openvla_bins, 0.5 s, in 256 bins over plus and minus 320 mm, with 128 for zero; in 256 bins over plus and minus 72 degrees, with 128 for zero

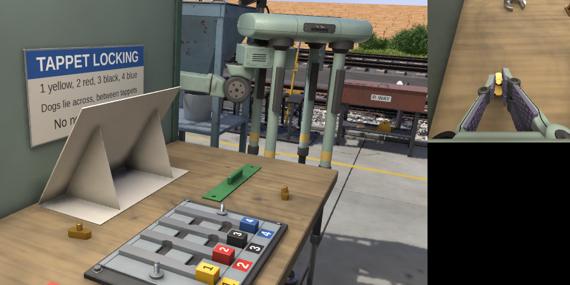R -478 24 1289, -33 87 -36, -90 -17 41, 11. Base. Camera 453, 5 -96 -28

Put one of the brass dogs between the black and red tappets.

129 107 124 129 128 128 0 128 128 128
